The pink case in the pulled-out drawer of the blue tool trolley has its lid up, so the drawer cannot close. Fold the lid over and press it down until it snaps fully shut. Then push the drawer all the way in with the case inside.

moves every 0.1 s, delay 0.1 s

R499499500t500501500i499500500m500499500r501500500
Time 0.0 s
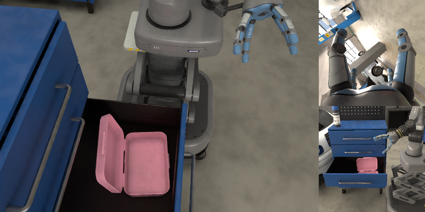C556 R559604360510549414594524525126t500427623i572500623m500572623r428500623e507538442

R495502499501502500500t500512500i488500500m500488500r512500500
R489506497502504501500
R479513494504508501500t500510499i490500499m500490499r510500499
R470521490507512502500t500507499i490500499m500490499r510500499
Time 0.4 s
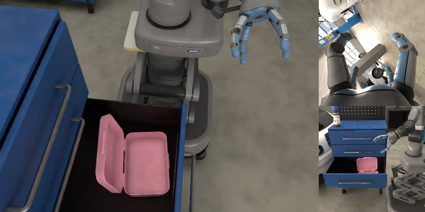C556 R556606359506551414595525521109t500439624i561500624m500561624r439500624e508538442

R463528487509516502500t500506500i489500500m500489500r511500500
R457532485510519502500t500505500i489500500m500489500r511500500
R452534485510521502500t500505500i495500500m500495500r505500500
R451534486510522502500t500507500i496500500m500496500r504500500
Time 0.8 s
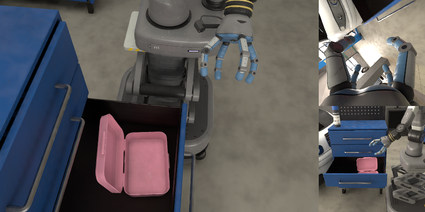C556 R538620353484563424597525500090t500446623i549500623m500549623r451500623e514538436

R450534487510522501500t500499501i494500500m500494500r506500500
R450534488509521500500t500509500i479500497m500479497r521500497
R449534489508521500500t500503500i499500500m500499500r501500500
R449534489508521499500t500503499i501500500m500501500r499500500
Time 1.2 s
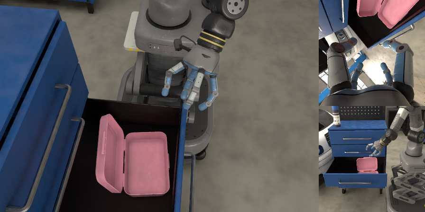C556 R516636348462572443592528474071t500453624i537500622m500537622r463500622e519541422

R449533489506520499500i510500501m500510501r490500501
R448533490505520499500
R448532491504519498500
R448532491503518498500
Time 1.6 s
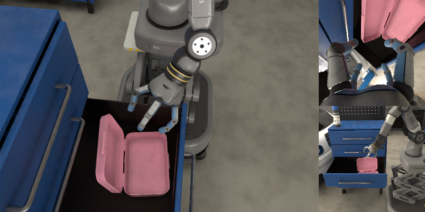C556 R493651344449578464581530450079t500453623i546500623m500546623r454500623e517548404

R452529492501516498500
R459525493500513498500
R469518495499509499500
R478512497499506499500
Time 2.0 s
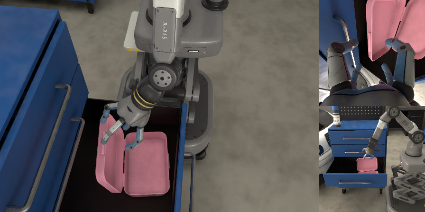C556 R473664340445580478569529434080t500453623i546500623m500546623r454500623e508559391

R488506499
R495502500500501500500
hold
hold
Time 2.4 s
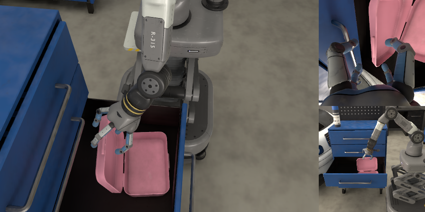C556 R469667340445581480566528431080t500453623i546500623m500546623r454500623e504562388

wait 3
R500497501
hold
hold
R499501501
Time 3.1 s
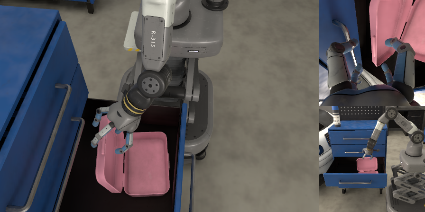C556 R469666340445581479566528431080t500453623i546500623m500546623r454500623e504562388

R496507501500500499500
R492514501501500497500
R489520500501500496500
R489524499501499496500
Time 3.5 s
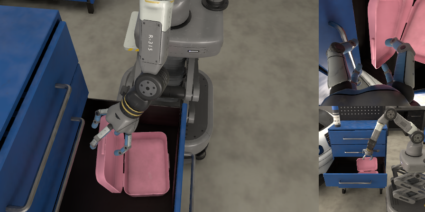C556 R467670340446582480567527431080t500453623i546500623m500546623r454500623e503564386

R490524500501499496500
R491521501500500497500
R492517501500500498500
R495513501501500499500
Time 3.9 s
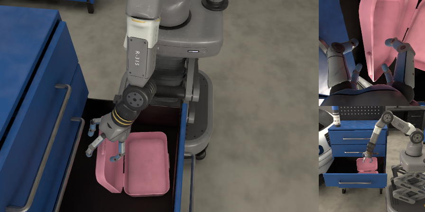C556 R463680340451585481569524432080t500453623i546500623m500546623r454500623e497571382

R502506501
R509499500
R513494501
R514492501
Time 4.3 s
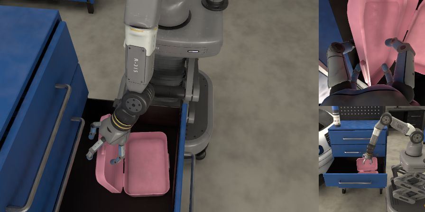C556 R464684340451586482569525432080t500453623i546500623m500546623r454500623e497574381

R518490502501501501500
R522490502501502501500
R528491502501502501500
R533492502502502501500
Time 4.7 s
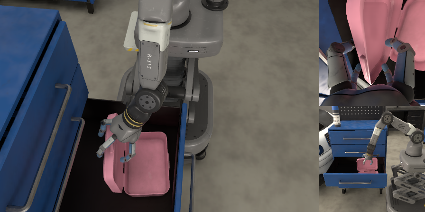C556 R472680340450585483568526431080t500453623i546500623m500546623r454500623e503571382

R535497502504502499500
R534503503505502497500
R530512503505501493500
R526517502505500489500
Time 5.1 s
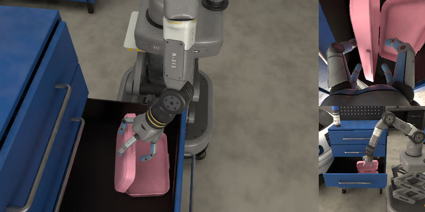C556 R487679341451586489566529430080t500453623i546500623m500546623r454500623e513571381

R523513501503500488500
R521504502502500491500
R519495502501500495500
R515490501500500497500
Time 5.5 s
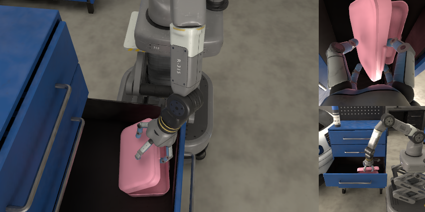C556 R498685342464593494569523432080t500453623i546500623m500547623r454500623e515573380

R509491501
R503495501500500500500
R496503500
R491511500501500500500
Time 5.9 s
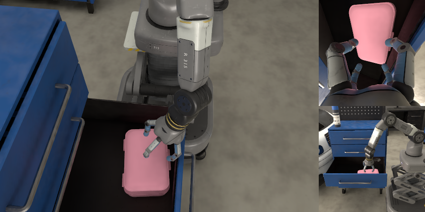C556 R503682342466594494570521432080t500453623i547500623m500547623r454500623e517571382

R490515500
R492517500
R494516501500501500500
R496514501
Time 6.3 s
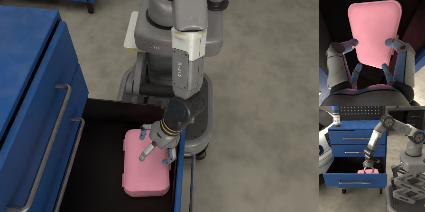C556 R499689341466594495570522432080t500453623i547500623m500547623r454500623e515576379

R498508501500500499500
hold
R500499501500500500500
hold
